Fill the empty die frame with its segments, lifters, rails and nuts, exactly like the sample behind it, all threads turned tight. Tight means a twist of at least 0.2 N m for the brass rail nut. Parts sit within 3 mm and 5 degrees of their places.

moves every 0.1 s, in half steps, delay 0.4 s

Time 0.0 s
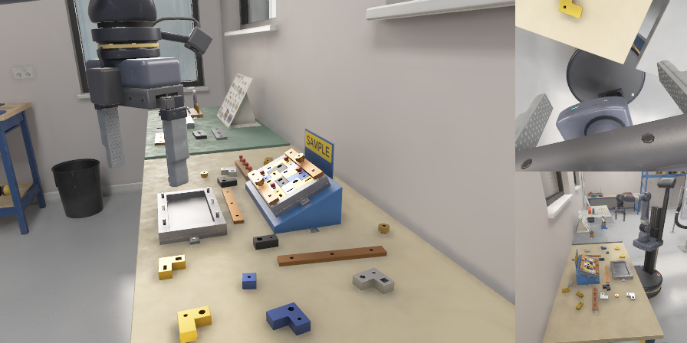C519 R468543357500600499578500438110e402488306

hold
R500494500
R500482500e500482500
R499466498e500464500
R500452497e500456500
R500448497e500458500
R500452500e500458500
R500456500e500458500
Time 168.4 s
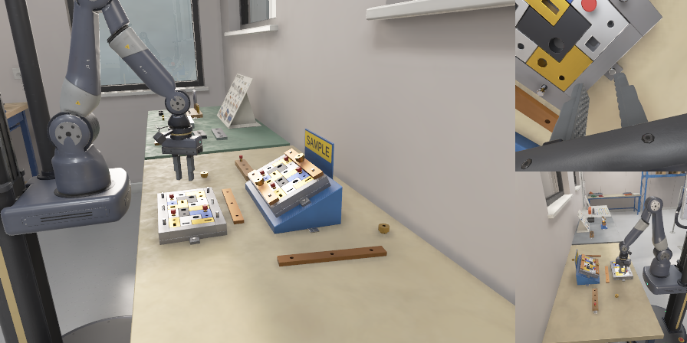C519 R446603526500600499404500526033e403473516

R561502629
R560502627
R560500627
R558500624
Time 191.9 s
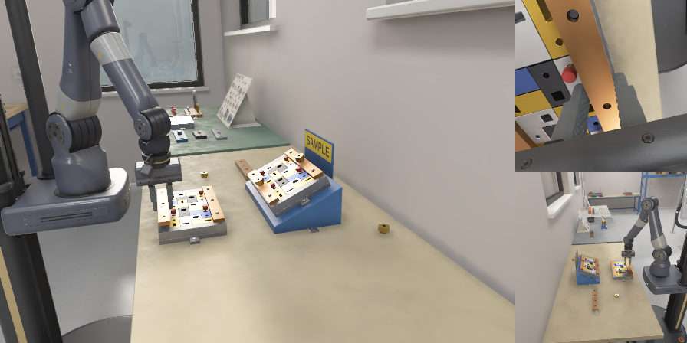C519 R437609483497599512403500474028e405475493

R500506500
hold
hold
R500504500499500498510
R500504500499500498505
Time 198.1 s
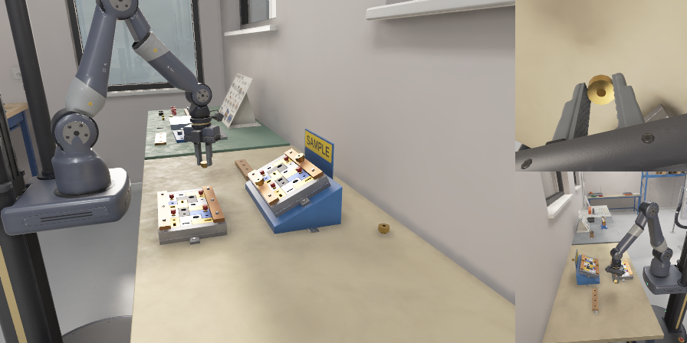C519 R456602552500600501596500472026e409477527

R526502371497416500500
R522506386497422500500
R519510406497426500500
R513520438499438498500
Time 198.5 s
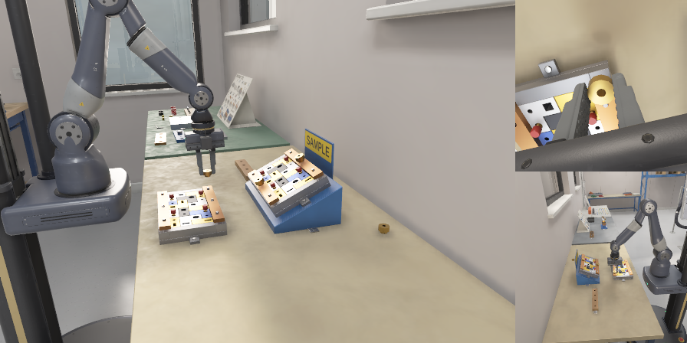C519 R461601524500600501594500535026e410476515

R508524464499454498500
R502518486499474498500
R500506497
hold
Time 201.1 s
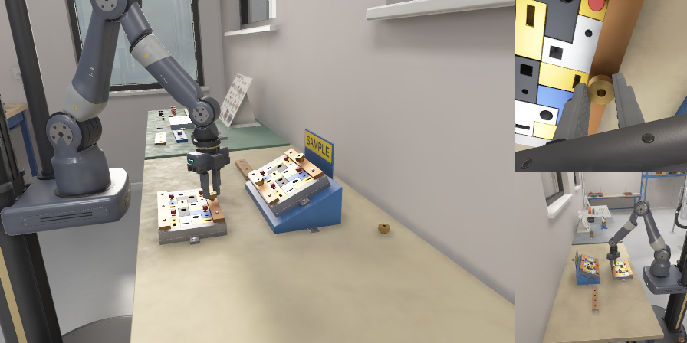C519 R467607496500600500575500566026e418480503

R496506501503620500500
R496506501503620500500
R496506501503618500500
R496506501501620502500
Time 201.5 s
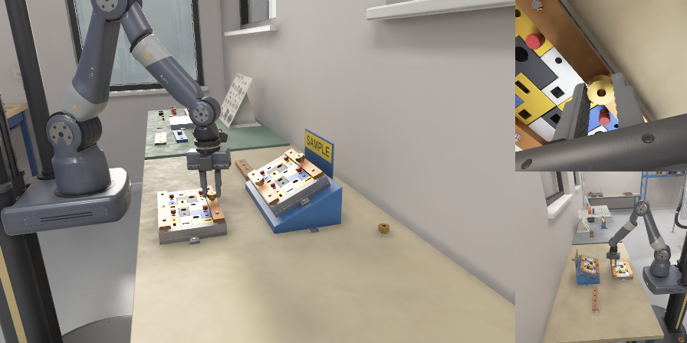C519 R467607496500600499598500481026e418480503

R496506501501620502500
R496506501503620500500
R494506502503620500500
R494506502503620500500
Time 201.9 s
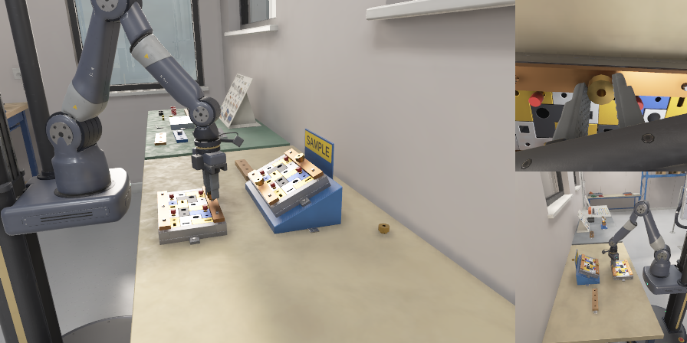C519 R468607496500600500547500412026e418480503

R494506502503622500500
R495504504503620500500
R495504504503620500500
R495504504503622500500
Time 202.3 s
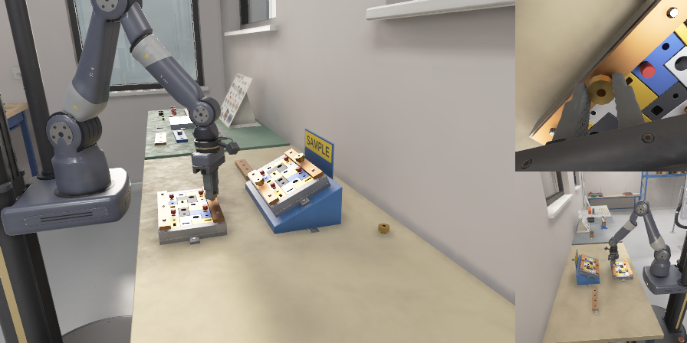C519 R468607495500600499461500408026e418480503

R495504504503620500500
R497504502503620500500
R497504502503620500500
R497502502502622499500
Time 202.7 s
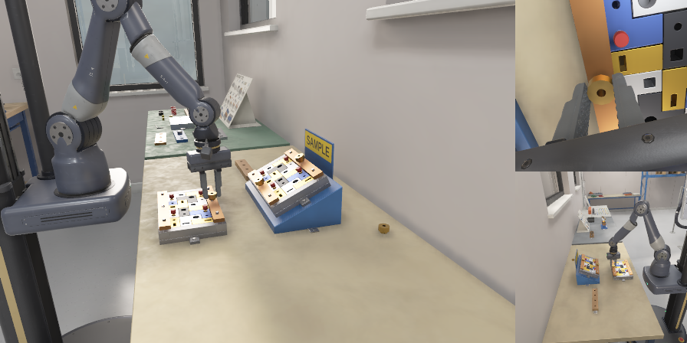C519 R467607495500600499404500474026e418480503

R497500502502622499500
R497496502502620499500
R497494502502614499500
R497494502502570499500
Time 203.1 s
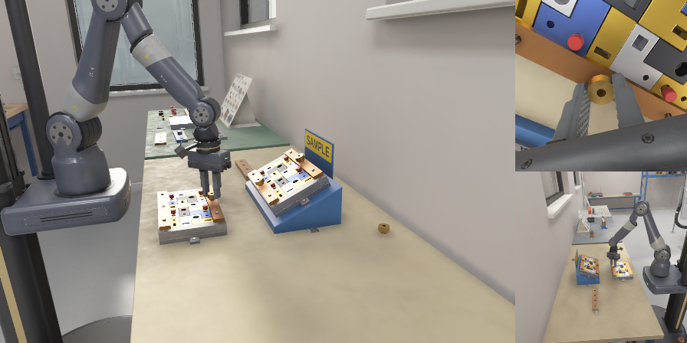C519 R467607495500600499419500559026e419480503

R497494502502524499500
hold
hold
R498494501501502502510
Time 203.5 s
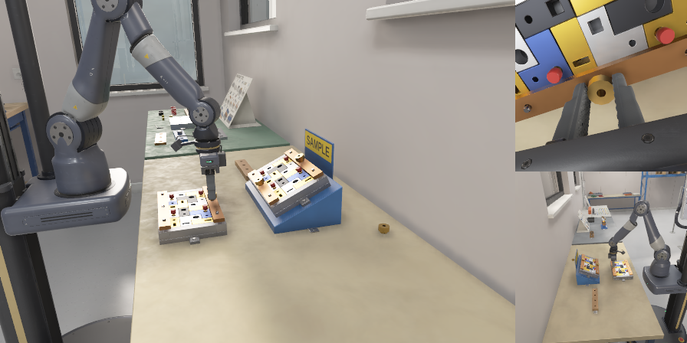C519 R467607496500600499488501599026e418480503

R498494501501502502508
R498496501
hold
R500500500500474500500
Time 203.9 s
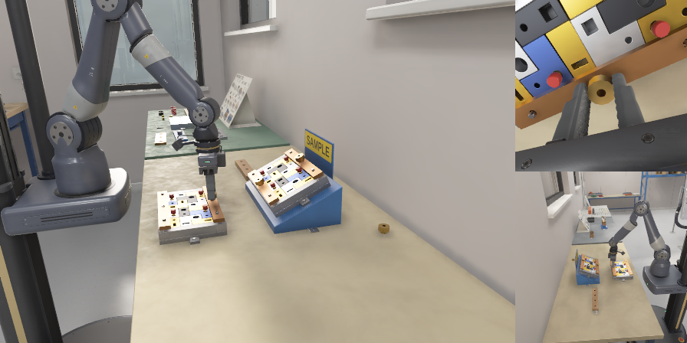C519 R467607496500600500493500600027e418480503

R500500500499426498500
R499500498500394500500
R497500500500384500500
R500500500500382500500
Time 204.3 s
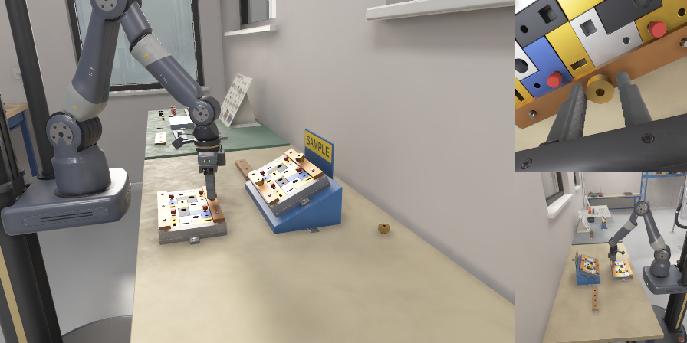C519 R467606496499600500491500600034e418479503

R500500500500382500500
R499500498500382500500
R497500500500382500500
R498500501500382500500
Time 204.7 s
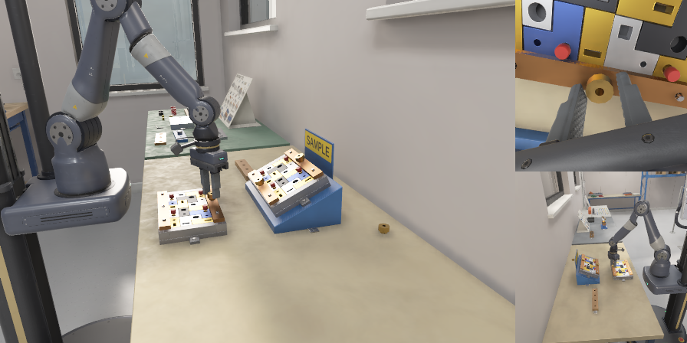C519 R467606496500600500424500565034e418479503

R500500500500384500500
R500500500500382500500
R499500498500384500500
R499500498499382498500
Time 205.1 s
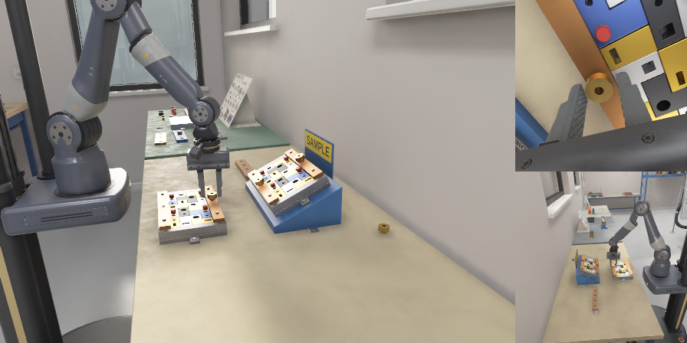C519 R467606496500600500402500482034e418479503

R499498498499380498500
R498498501498382501500
R500500500498384501500
R500500500500382500500
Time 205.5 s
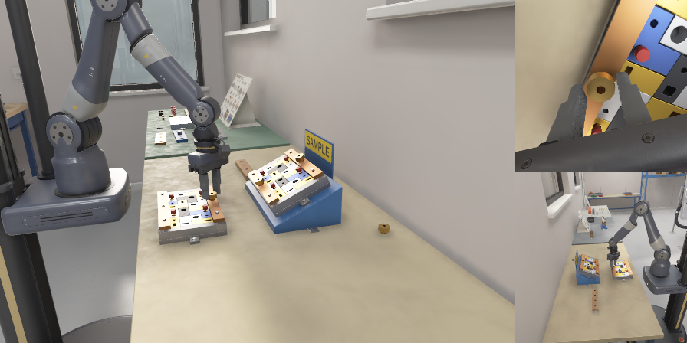C519 R467607496500600500452500413034e418480503

R499500498500382500500
R499500498500384500500
R498500501500384500500
R498500501499384498500
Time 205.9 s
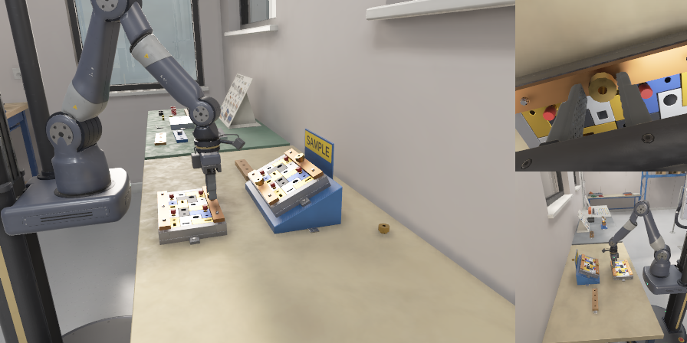C519 R467607496500600500538500408034e418479503

R499500498499380498500
R499500498500382500500
R500500500500384500500
R500500500499382498500
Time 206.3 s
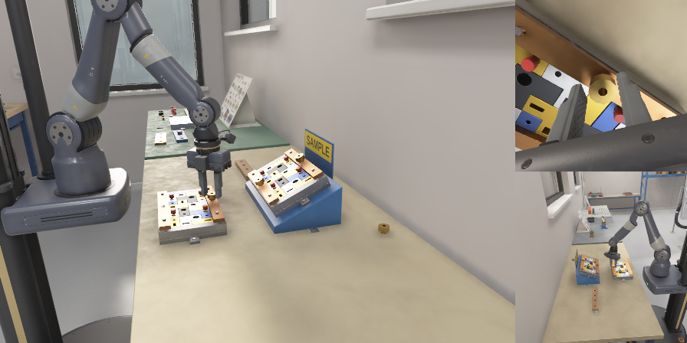C519 R467607496500600500595500470034e418480503

R499498498499382498500
R497498500500408500467
R500500500500456500500
R500500500
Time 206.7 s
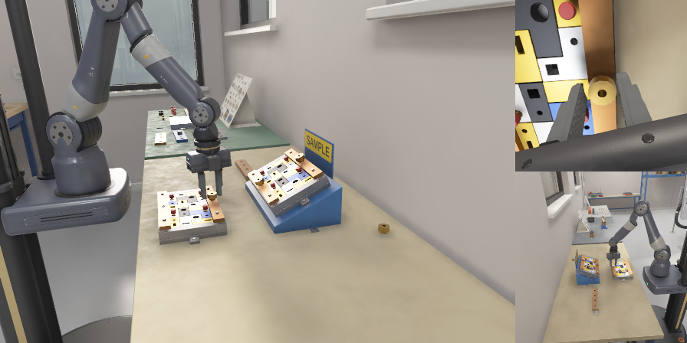C519 R467607496500600500584500555034e418480503

hold
R500500500500526500500
R500500500500574500500
R500500500500606500500
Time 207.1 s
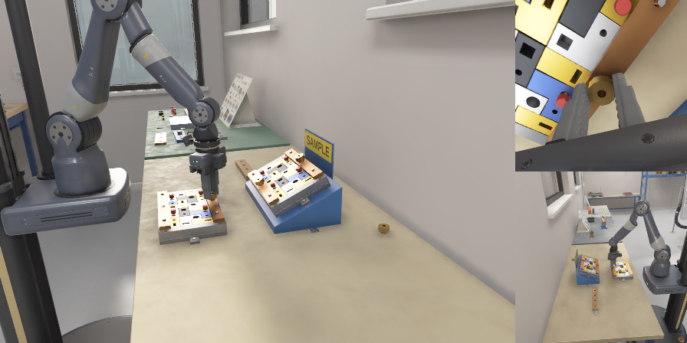C519 R467607496500600500544500590026e418480503

R499500498500616500500
R499500498500618500500
R499500498500618500500
R497500500500618500500
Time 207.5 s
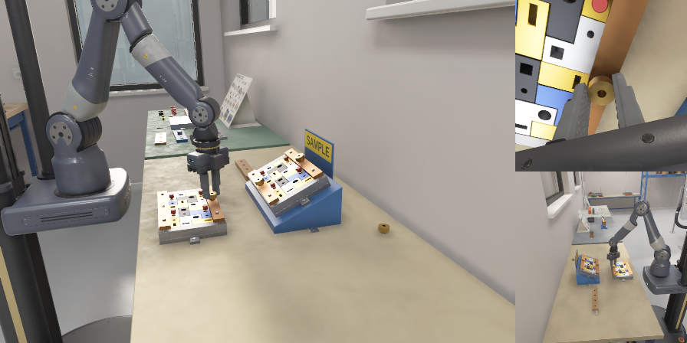C519 R467607496500600500573500569026e418480503

R496500498503618500500
R496500498503618500500
R494500499500618500500
R494500499501618502500
